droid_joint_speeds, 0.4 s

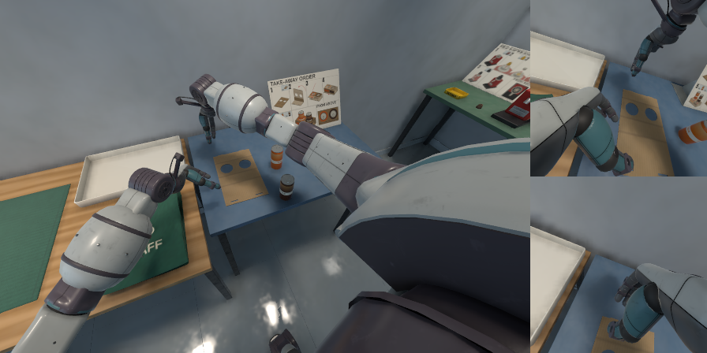R joints 67 29 -43 63 39 -83 48, 868 -305 119, -25 20 -95, 84 -45 -32, 43, tips 22 25 153, 30 88 155, 6 88 155. L joints 51 20 -58 99 41 -60 80, 636 -182 114, -23 -70 -68, -95 2 31, 51, tips 22 -7 153, 22 -102 155, 9 -55 93. Torso joints 545. Base. Head -38 50. Camera 121 -48 720, 50 -40 -77, -62 -79 0

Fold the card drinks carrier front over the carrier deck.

[-0.04, -0.06, -0.02, -0.15, -0.04, 0.14, -0.02, 0.69, -0.001, 0.002, 0.000, 0.000, -0.007, -0.001, 0.000, -0.006, -0.001, -0.05, -0.09, -0.05, -0.19, -0.07, 0.14, -0.05, 0.66, 0.000, -0.014, 0.000, 0.000, 0.016, 0.000, 0.000, 0.000, 0.000, 0.000, 0.000, 0.000, 0.000, 0.00, 0.00]
